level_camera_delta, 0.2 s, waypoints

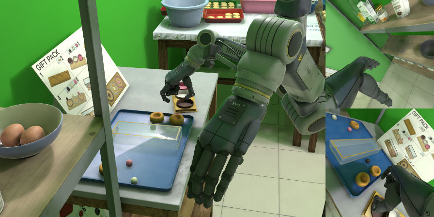R 27 666 1206, 0 100 1, -98 0 -19, 33, tips 15 14 111, 15 81 114, 6 44 74, -10 40 66, -21 39 60. L 75 424 507, 0 100 0, 70 0 71, 96, tips 15 12 123, 21 -106 124, 4 -106 125, -13 -107 122, -28 -104 102. Base. Camera 726, -2 50 87, 100 4 0

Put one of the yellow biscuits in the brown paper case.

R496503461499489500499t500499500i500500497m500499501r500500500l500500500 L500500500 B500500500
